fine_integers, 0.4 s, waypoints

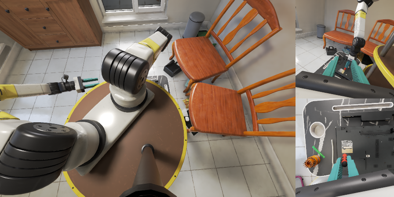R 274 -341 401, 11 -5 -99, -56 -83 -2, 16. L 456 -98 706, -39 -85 -34, -91 42 0, 40. Camera -100 -44 1375, 23 -28 -93, -77 -64 0
27409,-34144,40111,29820,-9124,1839,1628,45584,-9816,70618,10739,-16814,7536,4028

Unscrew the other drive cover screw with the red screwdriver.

24850,-35615,39890,23403,-21333,1236,29,45587,-9801,70621,10744,-16818,7534,4028
